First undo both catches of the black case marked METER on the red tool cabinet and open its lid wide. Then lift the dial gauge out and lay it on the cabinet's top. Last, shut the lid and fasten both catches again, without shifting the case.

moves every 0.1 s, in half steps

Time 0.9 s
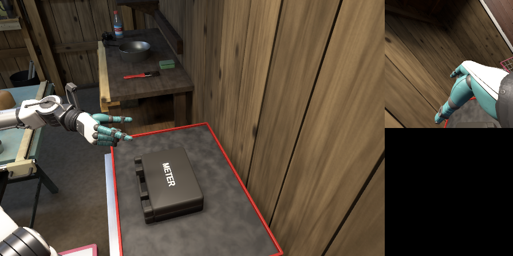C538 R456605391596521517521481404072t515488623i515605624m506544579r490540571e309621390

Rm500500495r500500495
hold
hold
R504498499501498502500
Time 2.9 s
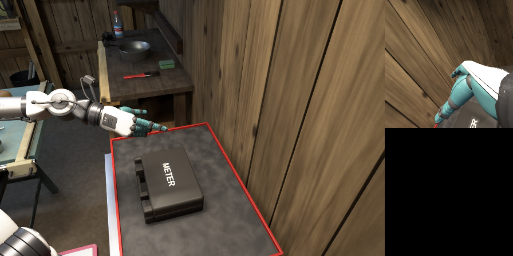C538 R473606404574542553561493421072t515488623i515606624m506544574r490540567e325591373

R536492514504476505500e548446460
R538492514503476503500e552446457
R538488514502476501500e556450456
R535486512500474500500e558450451
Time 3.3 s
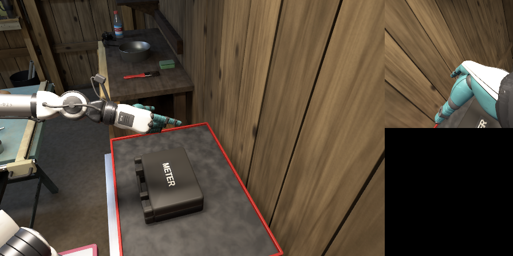C538 R480605408562543566574496433072t515488623i515606624m506544574r490540567e336580365

R531482513497472497500e561452440
R517476516490472495500e552460436
R498472515481472493500e533472436
R477470513476474491500e510486443
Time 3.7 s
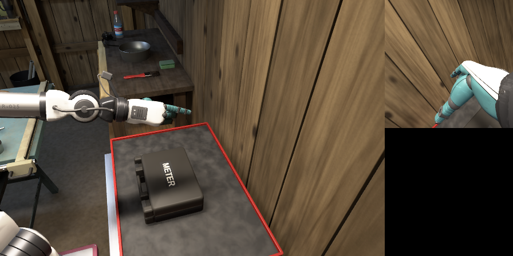C538 R484601412549547574586489450072t515488623i515606624m506544574r490540567e346571351

R462468512474476491500
R452466508474478491500
R449466503472478490500
R450466501474478489500
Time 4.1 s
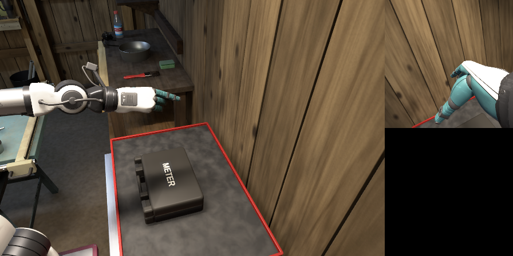C538 R474595414540558571592474469072t515488623i515606624m506544574r490540567e344571339

R449466497472478490500e489504443
R450470492472478490500e491506442
R450468488474476489500e497506436
R455470482474476489500
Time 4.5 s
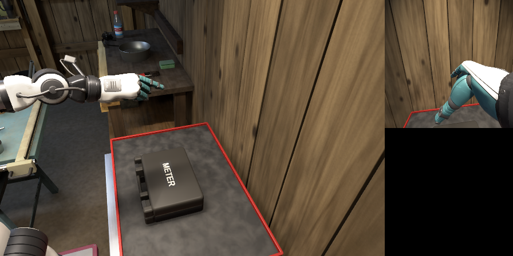C538 R465590414535568564592463489072t515488623i515606624m506544574r490540567e343572326

R458474479474476489500
R461474476474474489500
R465476473474474489500
R468480472474474489500
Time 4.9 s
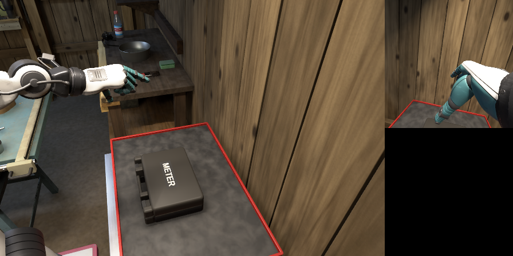C538 R455585408529579554588455518072t515488623i515606624m506544574r490540567e346573311

R474482468474472489500
R477486467474472489500
R483490465474470489500
R488492466474470489500e554508438
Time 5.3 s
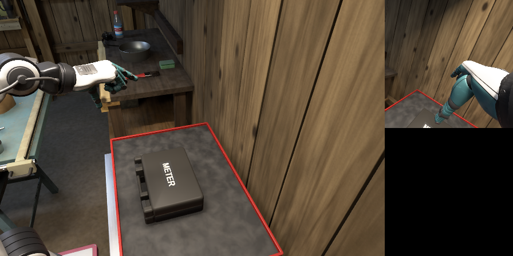C538 R450582402526586544577454544072t515488623i515606624m506544574r490540567e353575297

R493496464474468489500e560508438
R498500467476468489500e562508443
R503504468476468491500e566510450
R508508470476468491500e570510456
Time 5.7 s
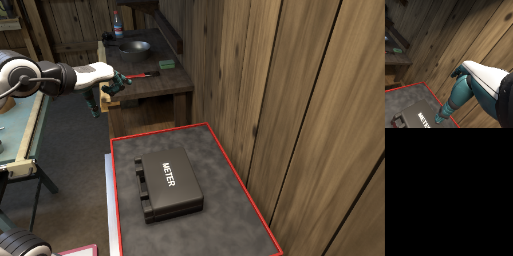C538 R449583396525591534562458566072t515488623i515606624m506544574r490540567e367577285

R510512472476466491500e576510460
R513516475476464491500e579510465
R517518480478464490500e580510474
R521522485478464490500e582510479
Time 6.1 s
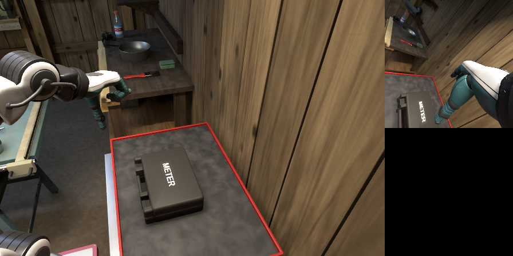C538 R453587390524594523536469588072t515488623i515606624m506544574r490540567e384579277

R521526487478462490500e584510487
R523528493478460490500e586512493
R524532497481460491500e587512498
R525536501481460491500e585512505
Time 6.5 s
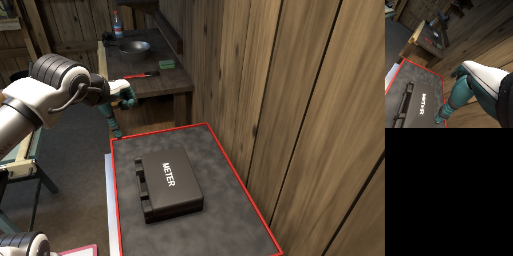C538 R458594388526595515506483598072t515488623i515606624m506544574r490540567e402582275

R525536505481460491500e583512512
R522538510481460493500e581512519
R521540514481460493500e580512524
R520542517483458493500
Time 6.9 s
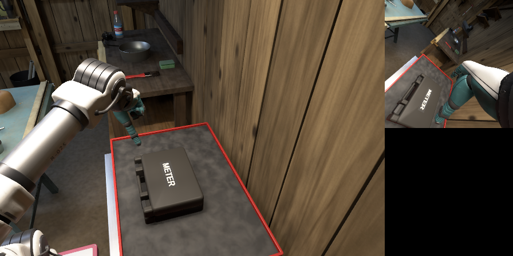C538 R463603391528596509475498597072t515488623i515606624m506544574r490540567e420584279

R517542520483458493500
R515544523484458495500
R514544525486458494500
R511544528486458494500
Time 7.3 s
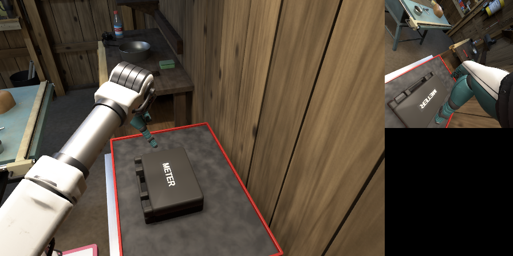C538 R467614396530595507446511583072t515488623i515606624m506544574r490540567e436587287

R507544529486460496500
R505544530486460496500
R504542528488460495500
R501542529489460497500e547512552
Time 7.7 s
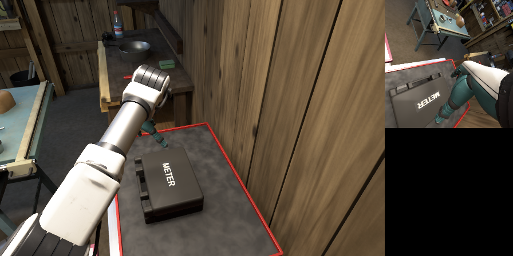C538 R469624403531595507424520561072t515488623i515606624m506544574r490540567e449590297

R499542530489462499500e540510555
R497540530489464499500e538510555
R494538529491466497500e535512554
R492536528491466499500e531510555
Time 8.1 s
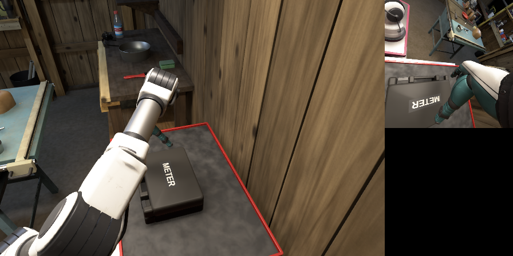C538 R469633411530595507410525536072t515488623i515606624m506544574r490540567e457592309

R491534526491466499500e527510554
R491532526491468499500e525510553
R491530524492470500500e522510552
R490528522492472500500e519510549
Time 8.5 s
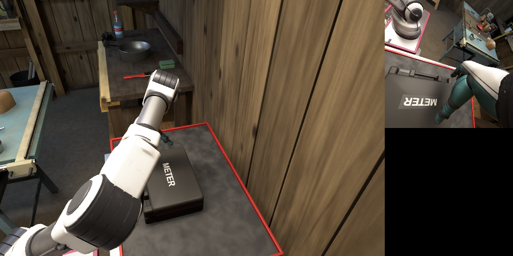C538 R467641417528596508404527511072t515488623i515606624m506544574r490540567e462594320

R489526520492474500500e516510547
R489524518494476500500e513508542
R488522516494478502500e512508540
R488520514494480502500e510508539
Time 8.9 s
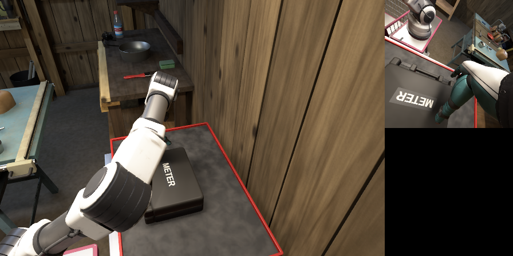C538 R465647421526596508404526492072t515488623i515606624m506544574r490540567e465596329

R490516514494482502500e509506535
R489514512496482499500e505506532
R490512509496484499500e506506527
R492512509496488501500e506506525
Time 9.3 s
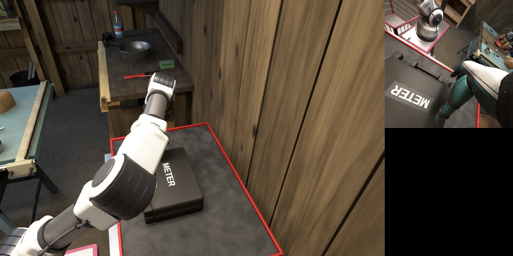C538 R463651424525597508405526480072t515488623i515606624m506544574r490540567e466597336

R494508506498490501500e504504520
R493506504498492501500e503504516
R494504502498494501500e502504514
R496500501498496501500
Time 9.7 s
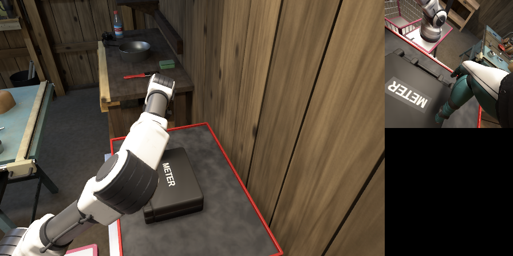C538 R462654426523597507407524472072t515488623i515606624m506544574r490540567e467598339

R498498499500498500500
hold
hold
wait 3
R496494495
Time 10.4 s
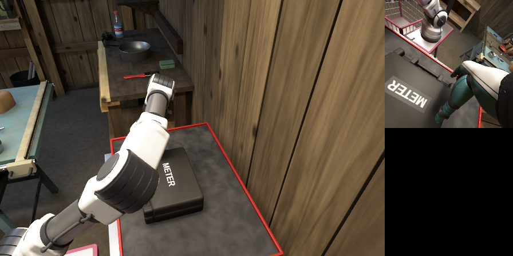C538 R462654426523597507407524471072t515488623i515606624m506544574r490540567e467598339

hold
R499494496
hold
hold
R500512500499500502500
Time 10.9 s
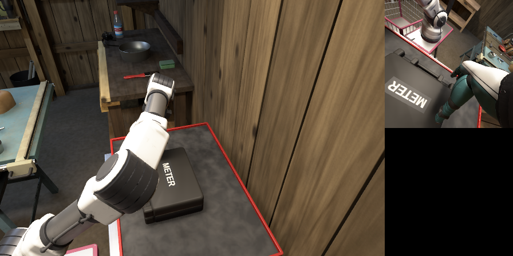C538 R462653426523597507407524471072t515488623i515606624m506544574r490540567e467598339

R503530503497500505500
R506548506499500509500
R504556507499500509500
R501550504
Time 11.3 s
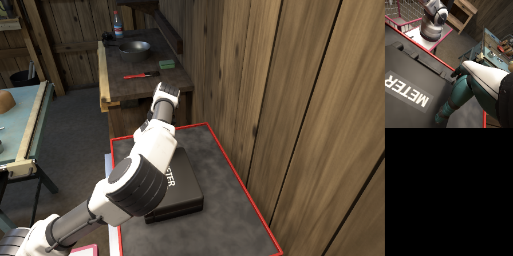C538 R463663428518598505406518471072t515488623i515606624m506544574r490540567e472604342

R499540498
R496528495500498500500
R497520497
R497508497
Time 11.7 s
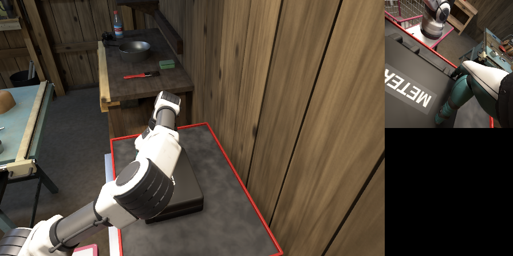C538 R462670428517598505406517470073t515487623i515606624m506544574r490540567e474607342

hold
hold
Rt500502501
R498508499
R495514497t500503501
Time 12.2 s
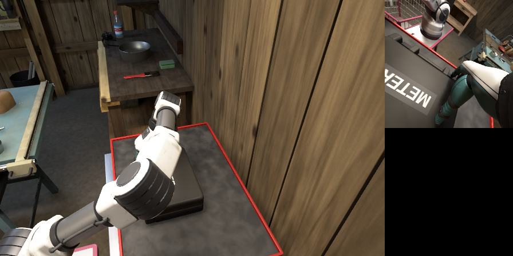C538 R462670428516599505406517470074t515486622i515605624m506544574r490540567e474607342

R493518496
R488518493
R483516493t499507502
R481514491t499511504
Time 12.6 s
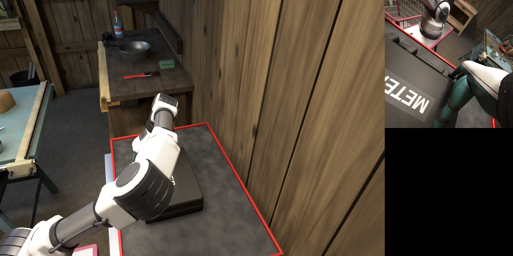C538 R459672427517598505406517470085t515477619i515611622m506544574r490540567e474607342

R481510491503500495500t499516506i500494503e491486492
R478508490502500493500t499519507i500493503
R478506490503500491500t500522508i500492503
R483506493503500491500t500523507
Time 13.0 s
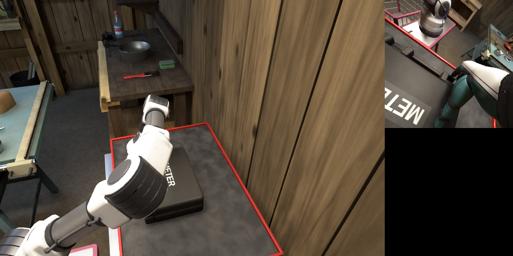C538 R456672426522597507407523470082t514479619i515607623m506544574r490540567e471603340

R486506494503500491500t501523507i501494502
R485504492505500488500t501523507
R485498492503500491500t501522507i500495502
R485480492501500496500t502520505
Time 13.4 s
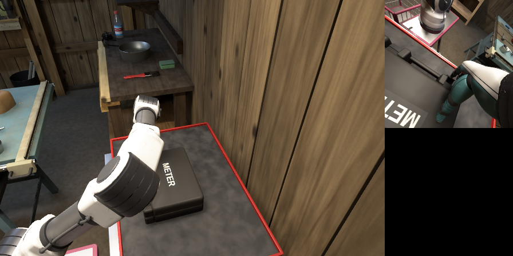C538 R453672425531594510410533472068t514491624i516604624m506544574r490540567e467598338

R488462489
R505446475t501509501i499501500
R527442458499500504500t500491498i500504499
R542464433499500509500t499485497
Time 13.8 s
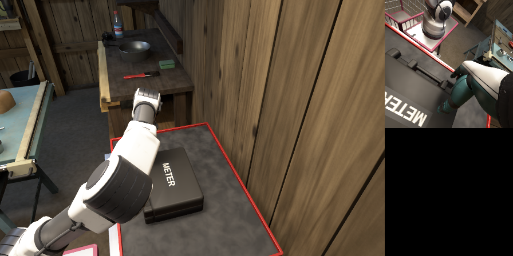C538 R456662419529595510409531471060t516499625i515604624m506544574r490540566e465595332

R553490413497500511500t499486497
R555506406495500510500
R553508406495500510500t500496499
R553506406497500509500
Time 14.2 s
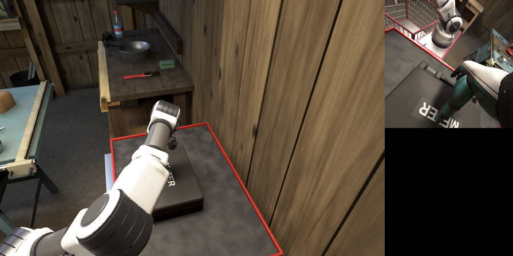C538 R467663401522597507407524471071t515489623i516605624m506544574r490540567e467600315

R554508408497500509500e499522435
R540518431496500507500
R523530458
R508532479498500501500
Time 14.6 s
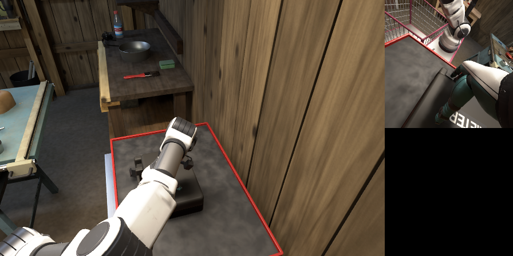C538 R476668386517598506406518470072t515488623i516605624m506544574r490540567e467605304

R500528492
R493520496
R488518495
R483518493
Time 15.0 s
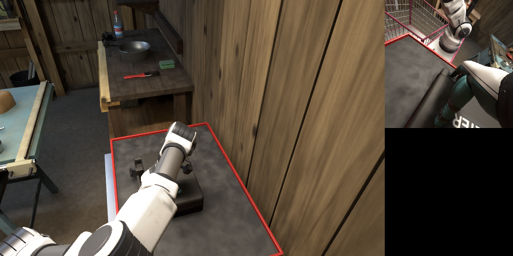C538 R474671385516599505406516470080t515481620i515608623m506544574r490540567e468607303

R481516493t501507503
R479512494501500496500t501511504i501495502
R479508492502500493500t501516506i501492503
R481508491503500491500t500519507i500492503
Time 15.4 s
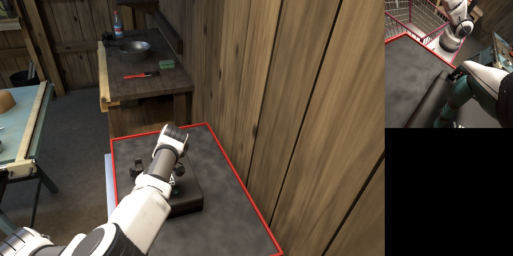C538 R470672384520598506407521470084t515478619i515609622m506544574r490540567e466605301

R483506491503500491500t501520508i500492503
R484506495503500489500t501521508i500492503
R486506494505500488500t501522507
R483502493505500490500t501521506i501492502
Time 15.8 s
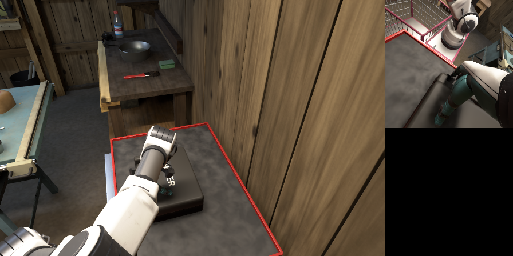C538 R467672383529595509409530471075t515485622i515606623m506544574r490540567e462602298

R483494493502502493500t501520506i501493503
R486472496501500496500t501518505
R493450496t501514503i500497501
R497442497t500502500i499503499
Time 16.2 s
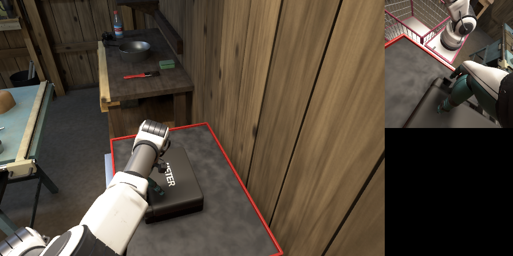C538 R465667383531594510410533471053t516504627i516600625m506544574r490540567e458599296

R502448499t499488497i499505498
R502468499t499485497
Rt499488497i500503499
hold
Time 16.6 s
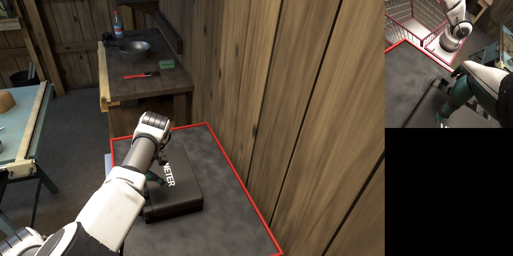C538 R466660383531595510410533471071t515489623i515606623m506544574r490540566e456597297

hold
hold
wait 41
R496496495502506501500t500501501i500498501
R496496493504514501500t500503501i500496501
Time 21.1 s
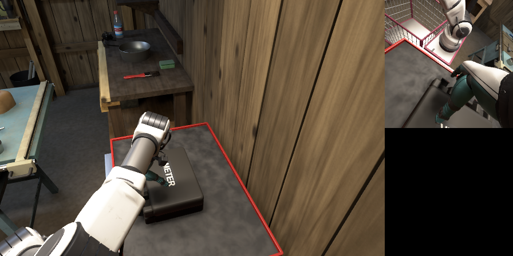C538 R466660383531595510409532473072t515488623i515606624m506544574r490540566e456597296

R495498491507522502500
R493500492511528503500t500505501i500496501
R492500488511534503500t500505502i500494502r500500499
R492498488511534503500t501505501i500495501
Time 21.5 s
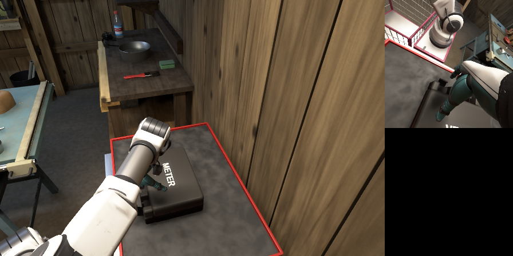C538 R465661382531594510406532490066t515492624i515601625m506544574r490540566e452597290

R492498488514534504500i500497500
R493500490514534504500t500502500i500497500
R493500490511534503500i500498500
R492498488511534503500t500506499i500496500
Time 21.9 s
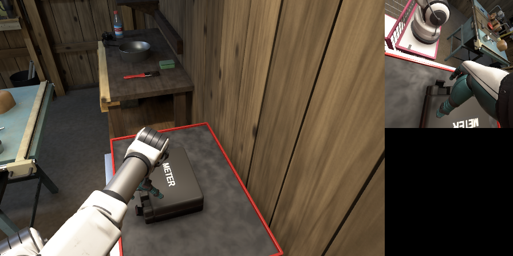C538 R464661380531594510406529518058t515497626i515595626m506544574r490540566e445596282

R492498488514534504500t500501499
R492500488514534504500t500502499i500497499
R492500488511534503500t500504500i500497500
R490498488511534503500i500496500
